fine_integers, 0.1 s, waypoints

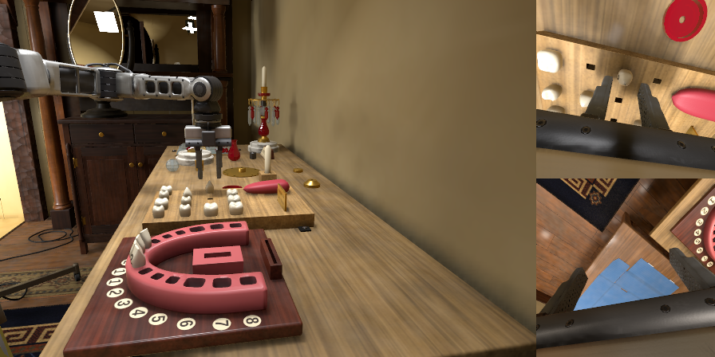R 395 -81 287, 0 0 -100, 0 100 0, 110. L 263 565 83, 0 0 -100, 79 61 0, 35. Base. Camera 779 -109 298, -44 86 -26, 89 46 1
39535,-8147,28729,-5,-31411,-8,11000,26341,56479,8272,-13844,-28199,15,3512,0,0,0

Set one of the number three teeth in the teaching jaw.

39535,-8142,28738,-4,-31413,-7,11000,26341,56479,6972,-13839,-28195,8,3512,-41,-3,3
